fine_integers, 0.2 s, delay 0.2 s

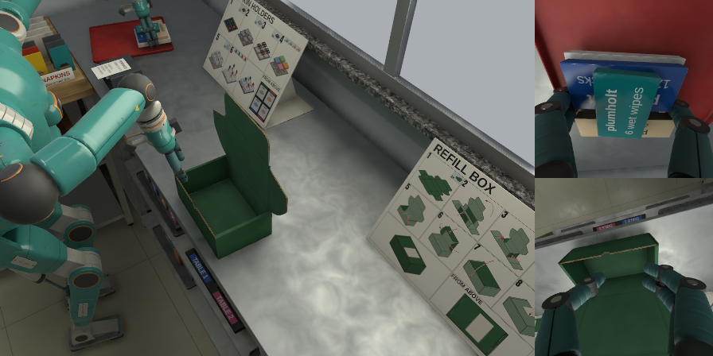R 417 -319 181, 23 1 -97, 0 100 1, 52, tips 0 -35 145, 12 35 146, -12 34 147. L 523 604 31, 15 -1 -99, 7 100 0, 118, tips 0 67 147, 12 -69 147, -12 -68 148. Base. Camera 318 -1120 948, 26 65 -72, 93 -38 0
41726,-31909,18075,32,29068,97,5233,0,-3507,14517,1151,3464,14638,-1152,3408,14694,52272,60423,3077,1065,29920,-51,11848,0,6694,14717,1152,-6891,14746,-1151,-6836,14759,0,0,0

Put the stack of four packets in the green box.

41708,-31943,18072,35,29065,104,5296,0,-3539,14522,1152,3454,14689,-1152,3435,14643,52359,59678,9760,1067,29909,-27,10391,0,5104,15013,1151,-5692,15046,-1152,-5509,15052,-11,-11,0
